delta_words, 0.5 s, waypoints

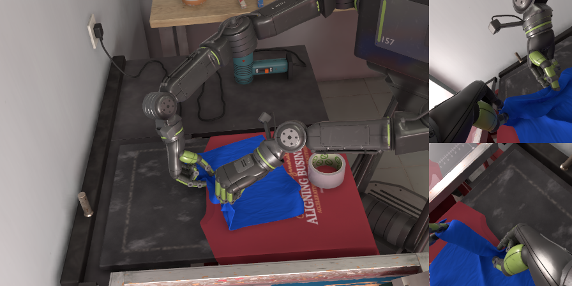R -95 898 877, 79 61 -6, -58 73 -36, 6, tips 15 31 124, 16 62 125, 6 43 74, -10 40 66, -21 39 60. L -46 852 756, -26 96 -7, 93 27 25, 0, tips 16 -33 124, 18 -51 126, 7 -45 63, -10 -43 56, -22 -42 51. Camera 946, -6 66 74, 100 8 0

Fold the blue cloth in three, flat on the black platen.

R right 3 down 7 away 1 tipnear 4 cw 3 tipleft 14 close 6t501516496i502485496m500500497r500500497l500500498 L right 0 close 1t500485495i502517493m500500500r500500500l500500500
